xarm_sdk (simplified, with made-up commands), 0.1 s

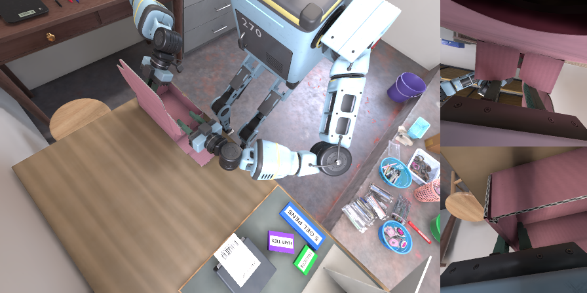R 499 -170 793, 54 2 -84, -1 100 2, 17. L 474 20 826, 1 -99 -13, 100 1 0, 44. Base. Camera 741 332 1448, -40 -23 -89, -71 69 15
right.set_servo_cartesian([499.5, -170.5, 792.8, 178.7, 32.9, -179.8])
right.set_gripper_position(131)
left.set_servo_cartesian([473.9, 19.8, 825.5, 178.0, 82.3, 88.6])
left.set_gripper_position(340)
base.move(0.0, 0.0, 0.0)

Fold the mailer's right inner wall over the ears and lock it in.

right.set_servo_cartesian([506.4, -170.6, 788.9, 178.0, 39.2, -180.3])
right.set_gripper_position(113)
left.set_servo_cartesian([474.2, 21.4, 813.9, 179.6, 81.4, 90.4])
left.set_gripper_position(351)
base.move(0.1, 0.1, 0.0)
